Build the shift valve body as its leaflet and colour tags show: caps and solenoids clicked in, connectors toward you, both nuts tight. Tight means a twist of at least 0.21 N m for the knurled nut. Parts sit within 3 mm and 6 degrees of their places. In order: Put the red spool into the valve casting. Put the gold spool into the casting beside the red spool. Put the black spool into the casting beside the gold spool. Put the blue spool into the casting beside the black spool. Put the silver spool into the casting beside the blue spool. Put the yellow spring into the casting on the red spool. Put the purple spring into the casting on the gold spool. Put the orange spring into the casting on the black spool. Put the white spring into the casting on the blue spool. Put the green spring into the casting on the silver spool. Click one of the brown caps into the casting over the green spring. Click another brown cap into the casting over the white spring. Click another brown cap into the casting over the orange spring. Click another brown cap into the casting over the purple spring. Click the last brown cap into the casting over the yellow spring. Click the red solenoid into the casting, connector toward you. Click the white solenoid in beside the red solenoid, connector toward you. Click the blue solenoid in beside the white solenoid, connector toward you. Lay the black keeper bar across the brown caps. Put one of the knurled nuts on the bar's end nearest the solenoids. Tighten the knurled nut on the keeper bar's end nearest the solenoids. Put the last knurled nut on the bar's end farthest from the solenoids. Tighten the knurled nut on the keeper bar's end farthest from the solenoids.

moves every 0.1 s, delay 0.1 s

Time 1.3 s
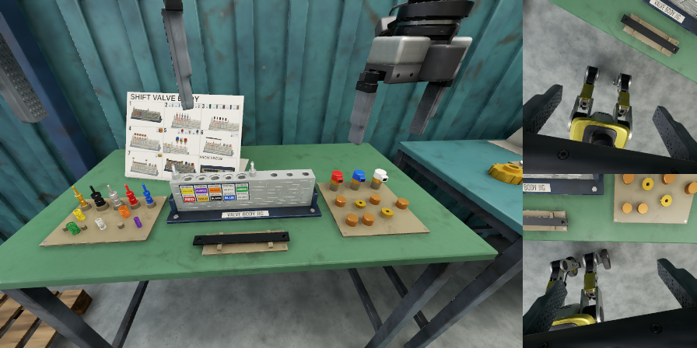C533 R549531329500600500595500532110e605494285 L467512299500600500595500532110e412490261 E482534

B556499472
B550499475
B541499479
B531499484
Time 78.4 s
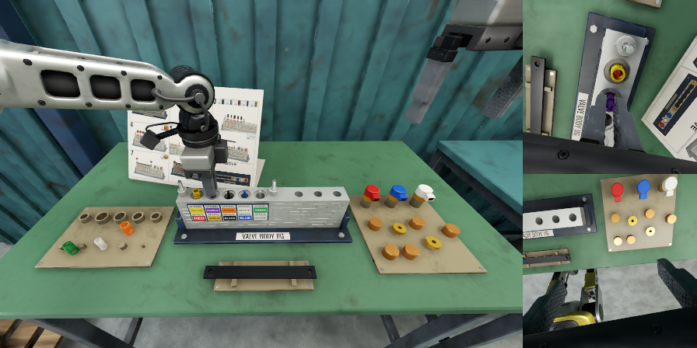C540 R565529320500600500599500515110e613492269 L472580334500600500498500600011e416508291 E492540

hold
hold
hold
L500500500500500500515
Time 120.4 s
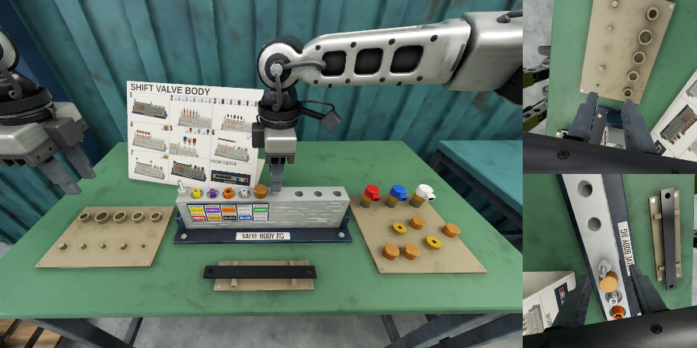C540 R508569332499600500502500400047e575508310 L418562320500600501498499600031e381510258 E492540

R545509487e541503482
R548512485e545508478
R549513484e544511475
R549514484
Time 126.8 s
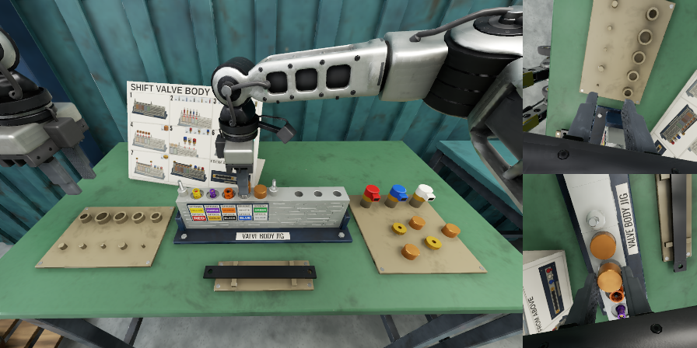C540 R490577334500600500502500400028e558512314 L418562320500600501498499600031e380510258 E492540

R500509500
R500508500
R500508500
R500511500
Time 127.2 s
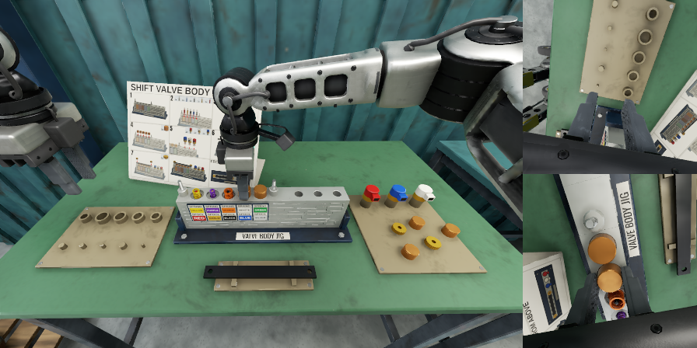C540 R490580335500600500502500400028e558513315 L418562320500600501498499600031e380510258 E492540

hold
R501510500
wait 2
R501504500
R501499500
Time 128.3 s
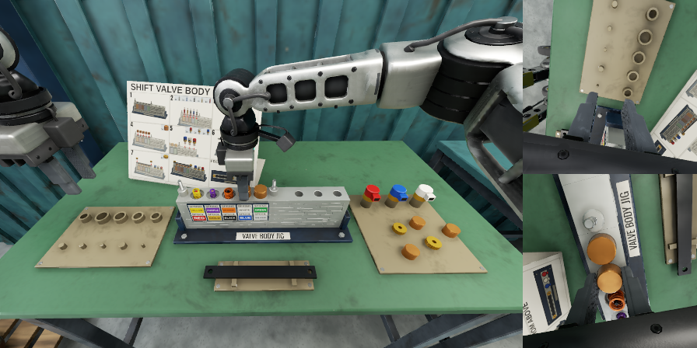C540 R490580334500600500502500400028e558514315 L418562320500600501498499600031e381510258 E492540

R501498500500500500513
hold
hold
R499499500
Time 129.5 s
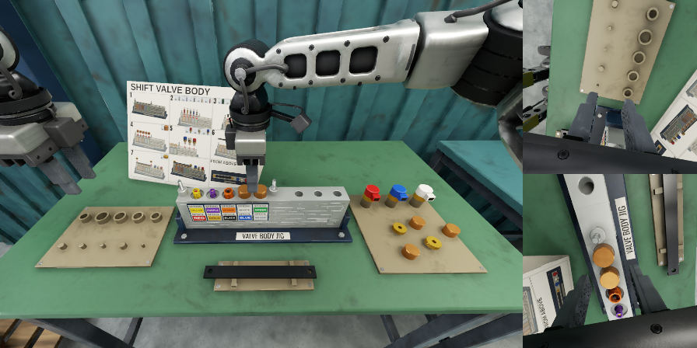C540 R496570333500600500502500400047e565507312 L418562320500600501498499600031e381510258 E492540

R548500489
R551506488
R552511487
R551513487e544508476
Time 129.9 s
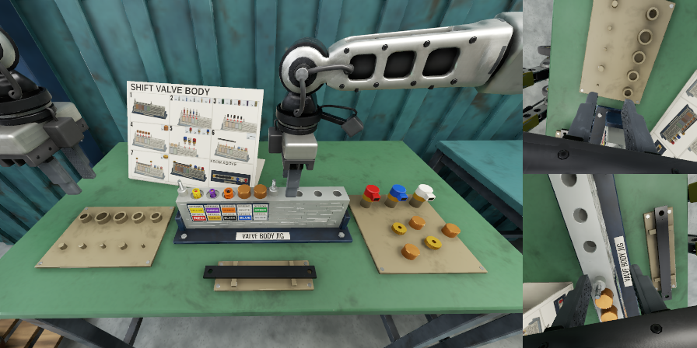C540 R516570328499600501502501400047e585508307 L418562320500600501498499600031e381510258 E492540

R550514488
R550514488
R551516488
R550517488
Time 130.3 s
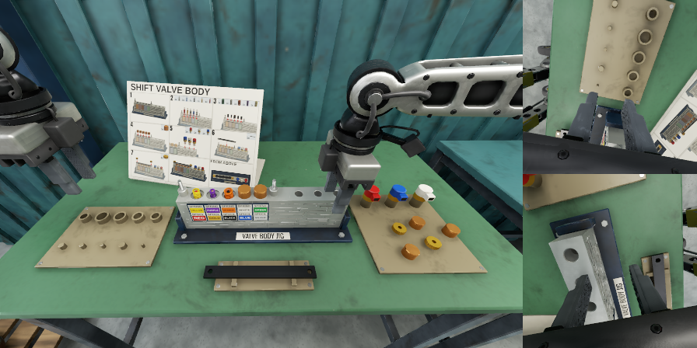C540 R538576323499600500502500400047e605514295 L418562320500600501498499600031e381510258 E492540

R549519488
R548521488
R547524489
R546525489
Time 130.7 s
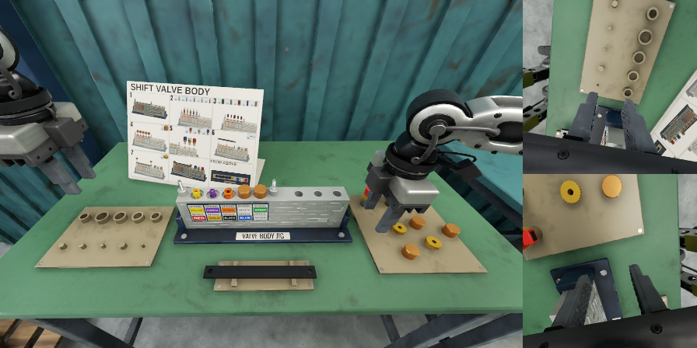C540 R562585318499600500502500400047e622525273 L418562320500600501498499600031e380510258 E492540

R541523490
R535519491
R526514494
R518510496
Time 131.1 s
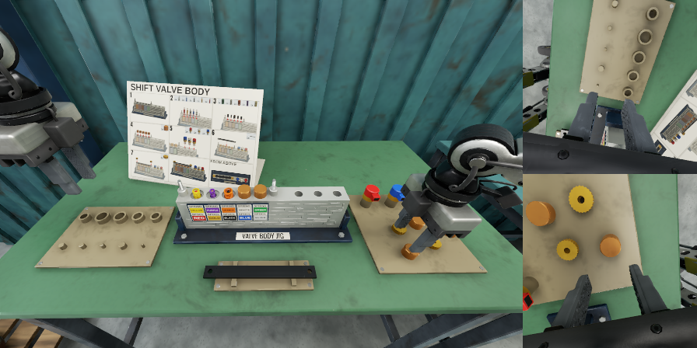C540 R578594314499600500502500400047e627531261 L418562320500600501498499600031e380510258 E492540

R509505498
hold
hold
R500505500
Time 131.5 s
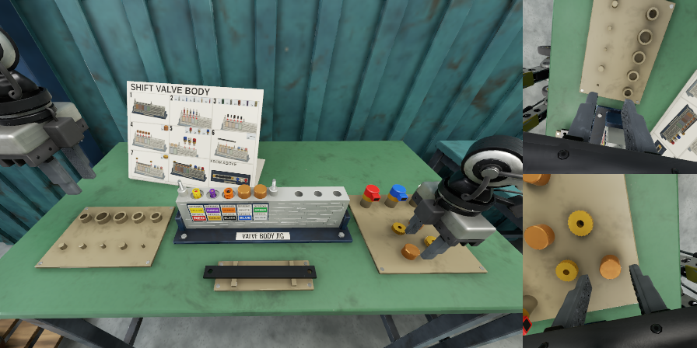C540 R583597313500600500502500400047e628532257 L418562320500600501498499600031e380510258 E492540

R500511500
R500513500500500499500
R500513500
R500512500
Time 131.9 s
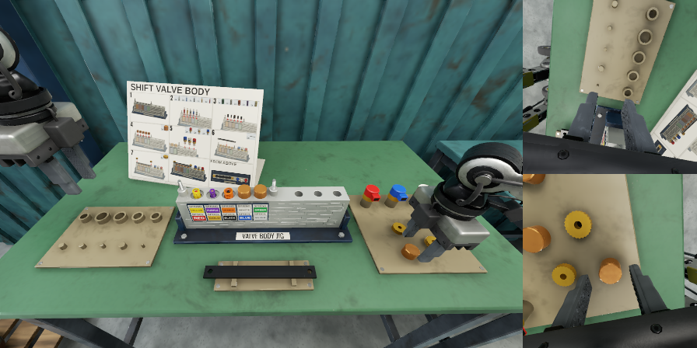C540 R583600313500600500502500400047e628532258 L418562320500600501498499600031e380510258 E492540

R500509500
R500505500
R500502500
hold
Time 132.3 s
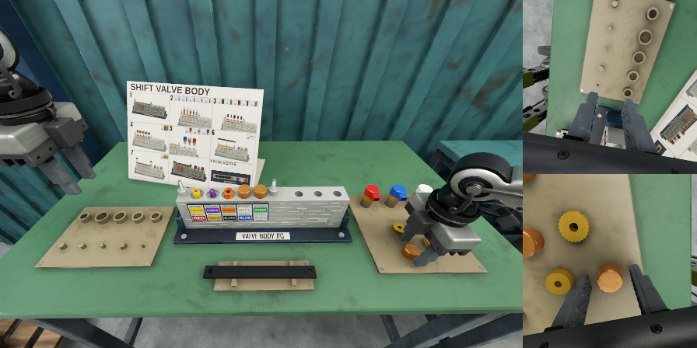C540 R583604313501600500502500400047e627532259 L418562320500600501498499600031e380510258 E492540

R500500500500500500460
R500500500500500500460
R500500500500500500460
R500500500500500500490
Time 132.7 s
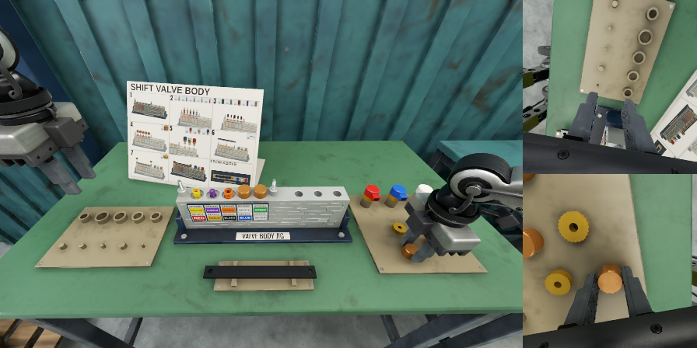C540 R583604313501600500502500400028e627532259 L418562320500600501498499600031e381510258 E492540

R500500500500500500490
R500500500500500500490
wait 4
R499491500
R497483501
R490480502
R483480504
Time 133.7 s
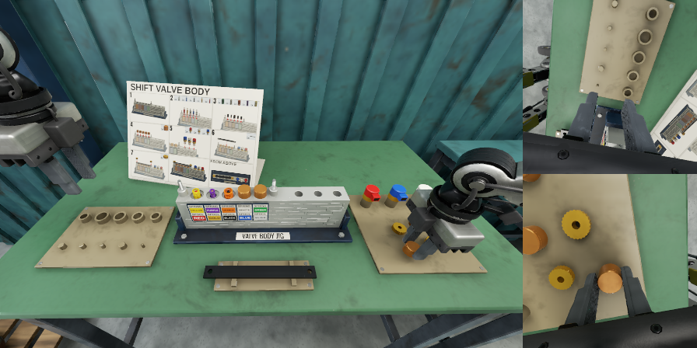C540 R582600313501600500502500400028e627532259 L418562320500600501498499600031e380510258 E492540

R474480506
R467480507e490485531 Le500500500
R460478509
R456476511
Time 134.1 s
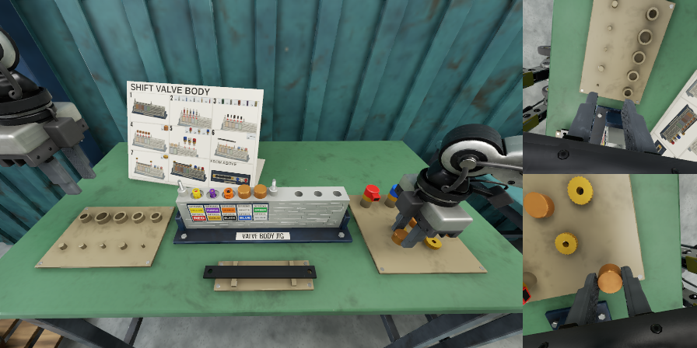C540 R571592315501600500502500400028e625528268 L418562320500600501498499600031e380510258 E492540

R454476510
R453477510
R453478510e469477537
R452480510499500501500e465477535
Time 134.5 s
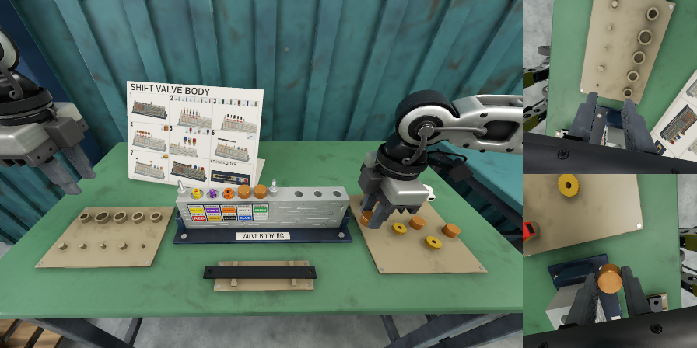C540 R552582319501600500502500400028e615519285 L418562320500600501498499600031e380510258 E492540

R451481511
R451482511
R451483511
R451484511
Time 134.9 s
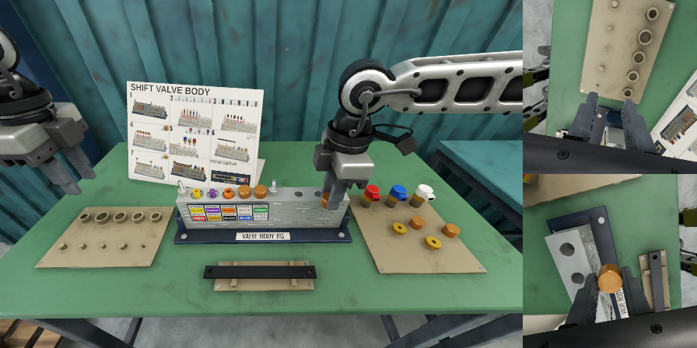C540 R531574324501600499502499400028e598511300 L418562320500600501498499600031e381510258 E492540

R452485510e457486518
R454487510
R455493510
R455501510
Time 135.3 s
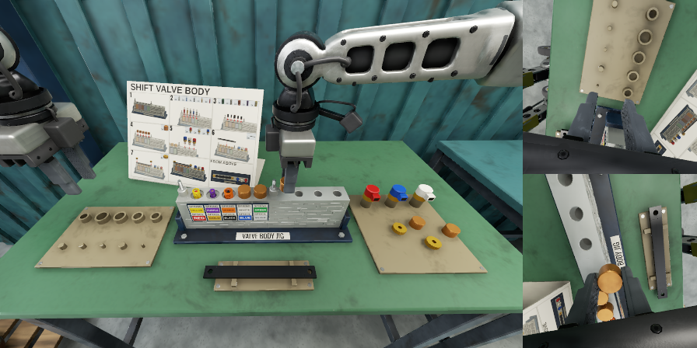C540 R510567328501600499502499400028e579505308 L418562320500600501498499600031e381510258 E492540

R455507510
R456511510
R463512509
R471511507
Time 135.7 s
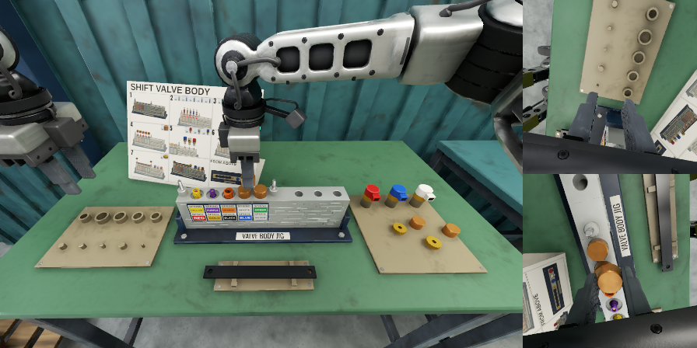C540 R490569332501600499502499400028e559507313 L418562320500600501498499600031e381510258 E492540

R481509505
R489507502
R495504501
hold
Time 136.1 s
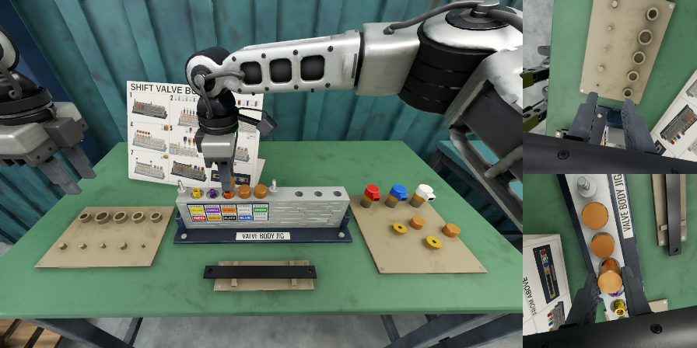C540 R481573334500600499502499400028e549511314 L418562320500600501498499600031e381510258 E492540

hold
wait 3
R501499500
hold
hold
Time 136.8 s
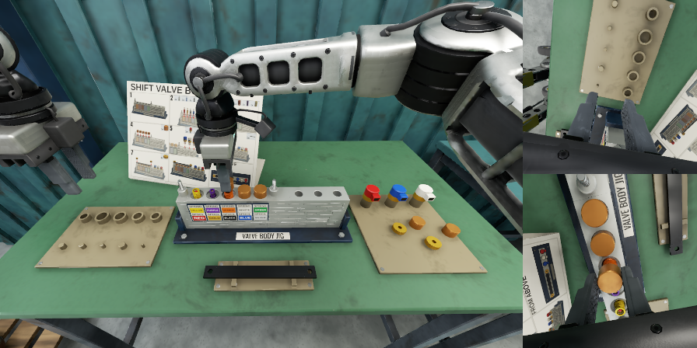C540 R481574334500600499502499400028e549511314 L418562320500600501498499600031e381510258 E492540

hold
R500506500
R500512500501500500500
R500514500
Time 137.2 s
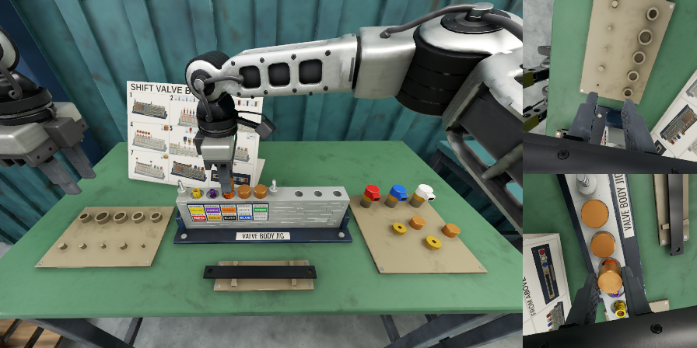C540 R481575334500600500502500400028e549511314 L418562320500600501498499600031e380510258 E492540

R500511500
R500509500
R500508500
R500509500
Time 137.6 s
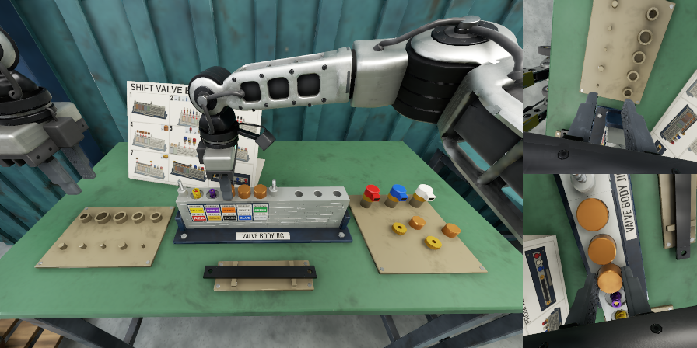C540 R481580334500600500502500400028e549513315 L418562320500600501498499600031e380510258 E492540

R500511500
R500511499
hold
hold
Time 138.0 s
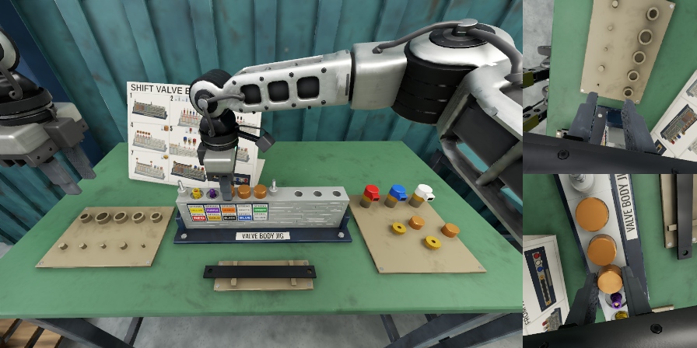C540 R481580334500600501502501400028e549514315 L418562320500600501498499600031e380510258 E492540

R500509499499499500500
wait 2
R500504499
R500499499
hold
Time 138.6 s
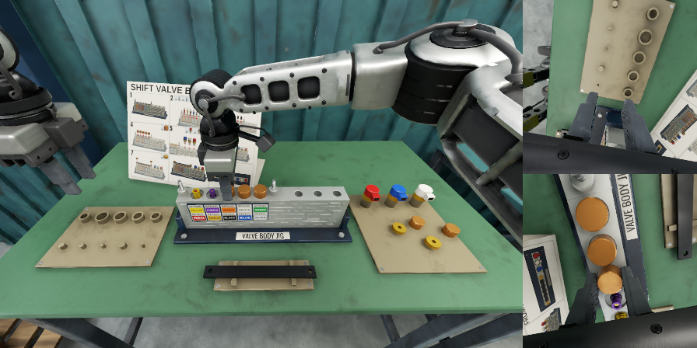C540 R481580334500600501502501400028e550514315 L418562320500600501498499600031e381510258 E492540

R500498499
hold
hold
R500498499500500500515
R500498499500500500513
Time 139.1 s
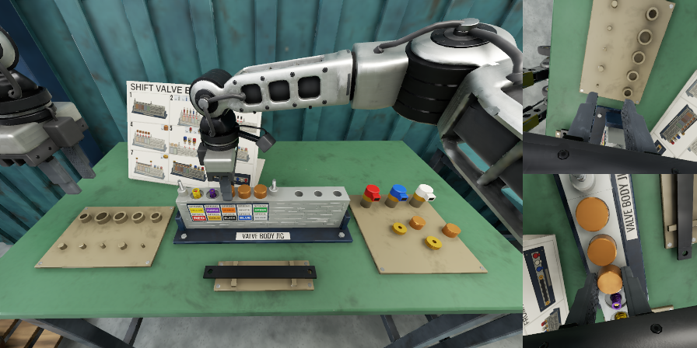C540 R481580334500600501502501400043e550514315 L418562320500600501498499600031e381510258 E492540

R501500500
hold
R500497501
R500489500 L500500500
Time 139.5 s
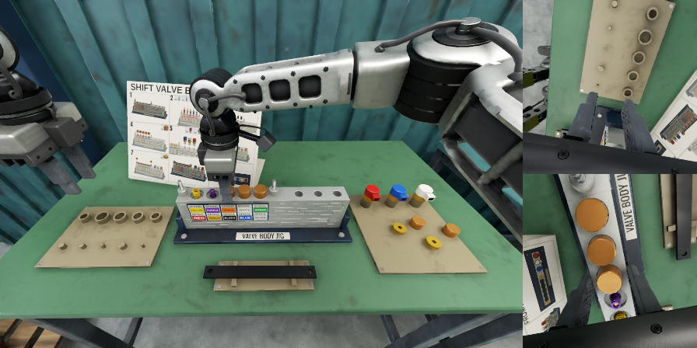C540 R481579334500600501502501400041e550513315 L418562320500600501498499600031e381510258 E492540

R502483500
R507482500
R514486500500500500506e513488497
R521494499
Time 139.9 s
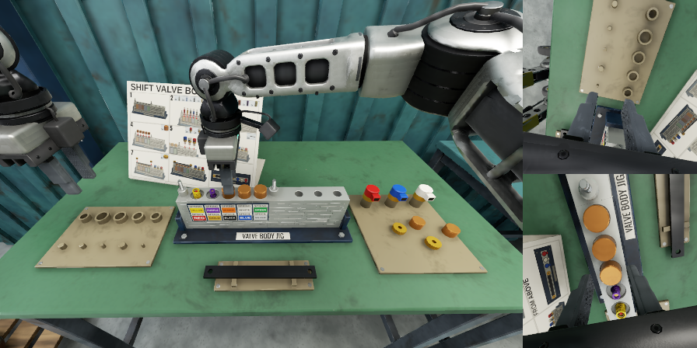C540 R483573334499600501502501400041e551511314 L418562320500600501498499600031e381510258 E492540

R530501499
R540505499
R548505500
R552505499
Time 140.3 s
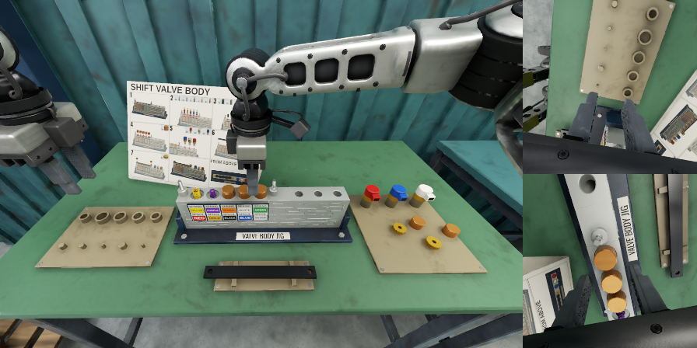C540 R500574334499600501502501400047e569509312 L418562320500600501498499600031e381510258 E492540

R553506499
R554506499
R554506499
R554506498e542505477
